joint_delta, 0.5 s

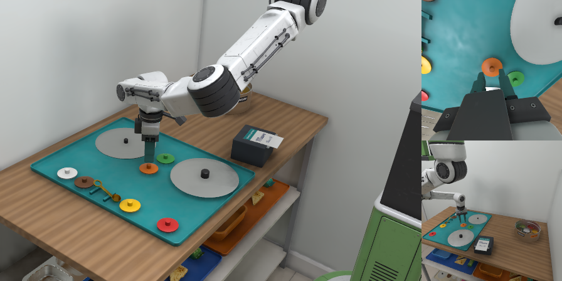R joints -93 68 116 102 -62 -71 -58, 627 211 62, 0 0 -100, 63 -78 0, 32. Torso joints 563. Base. Camera -203 1237 893, 45 -74 -50, -82 -56 10

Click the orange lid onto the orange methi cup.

R512472521451519533513500 T501 B500500500
